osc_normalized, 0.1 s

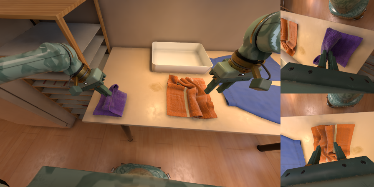R 468 -261 154, 0 1 -100, -19 98 1, 42. L 453 176 96, 2 -46 -89, -4 89 -46, 8. Base. Head 5 55. Camera 212 6 462, 57 5 -82, 9 -100 0

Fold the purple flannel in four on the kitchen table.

[0.000, 0.000, 0.000, 0.000, 0.000, 0.000, 0.24, 0.002, 0.044, -0.029, -0.042, -0.009, 0.004, 0.88, 0.000, 0.000, 0.000, 0.000, 0.000]
